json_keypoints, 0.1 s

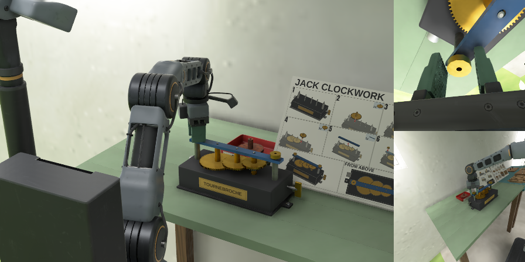R 551 128 146, 1 0 -100, -77 -64 -1, 38. Base. Camera -885 -710 893, 79 46 -41, 49 -87 -3
{"arm": {"points": [550.4, 127.7, 265.5, 573.6, 146.8, 145.8, 529.0, 109.6, 145.3]}, "base": [0.0, 0.0, 0.000]}

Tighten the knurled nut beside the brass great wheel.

{"arm": {"points": [551.0, 127.3, 265.5, 563.9, 154.3, 145.8, 539.3, 101.9, 145.3]}}
